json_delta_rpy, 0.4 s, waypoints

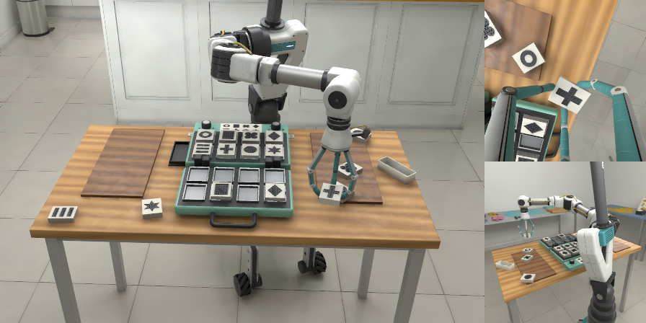R 764 -141 106, 0 0 -100, 79 -62 0, 55, tips 0 -30 198, 32 16 199, -31 16 199. Base. Camera 1821 -827 976, -79 31 -53, 37 93 0

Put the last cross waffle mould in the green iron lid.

{"arm": {"position": {"x": 0.0, "y": 0.5, "z": 0.6}, "grip": 0.23, "thumb": {"thumb_x": 0.0, "thumb_y": 9.0, "thumb_z": -2.1}, "index": {"index_x": -23.0, "index_y": -7.0, "index_z": -5.0}, "middle": {"middle_x": 21.8, "middle_y": -7.5, "middle_z": -5.0}}, "base": {"forward": -32.7, "left": -73.4, "turn_left": -0.4}}
